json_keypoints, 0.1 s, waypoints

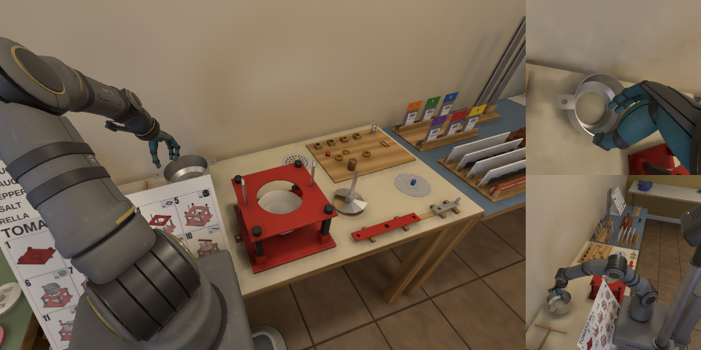R 532 21 947, -19 16 -97, 72 -65 -25, 45, tips 12 12 105, 18 68 106, 3 70 105. Base. Camera -119 -112 1409, 71 -18 -68, -30 -95 -6
{"arm": {"points": [555.2, 1.6, 1063.4, 508.6, 42.2, 955.6, 555.2, -0.1, 939.1], "thumb": [12.5, 11.5, 104.6], "index": [17.7, 68.3, 105.5], "middle": [3.3, 70.1, 105.2]}, "base": [0.0, 0.0, 0.000]}

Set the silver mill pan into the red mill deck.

{"arm": {"points": [611.6, -52.7, 1033.1, 564.1, -11.4, 927.6, 601.5, -44.0, 911.0], "thumb": [12.5, 16.0, 104.5], "index": [17.7, 60.5, 105.5], "middle": [3.3, 61.9, 105.2]}, "base": [0.0, 0.5, 0.000]}
